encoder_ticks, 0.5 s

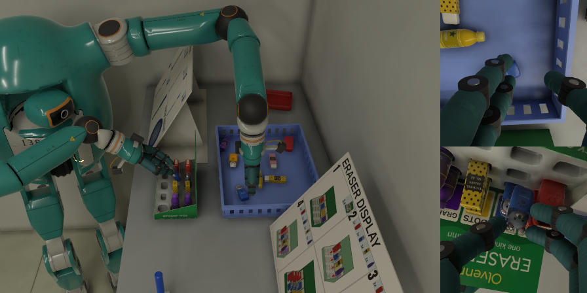R joints 77 10 -78 109 25 -59 -51, 304 269 78, 31 74 -59, -95 20 -25, 19, tips 0 -15 145, 12 24 147, -12 19 145. L joints 84 89 -88 95 -83 74 -6, 444 456 80, 2 6 -100, 87 -49 -2, 28, tips 0 38 144, 12 -9 155, -12 -5 155. Torso joints 485. Base. Camera 1104 35 862, -68 34 -65, 43 90 2
2921,2156,1156,3288,2337,1382,1462,19,0,-15,145,12,24,147,-12,19,145,3009,3057,1046,3128,1108,2889,1977,28,0,38,144,12,-9,155,-12,-5,155,485,0,0,2048

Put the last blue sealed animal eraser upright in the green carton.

2921,2156,1156,3288,2336,1382,1462,5,0,-9,142,12,23,147,-12,11,143,3025,3041,1033,3150,1052,2905,1472,28,0,38,144,12,-10,156,-12,-11,156,485,0,0,2048
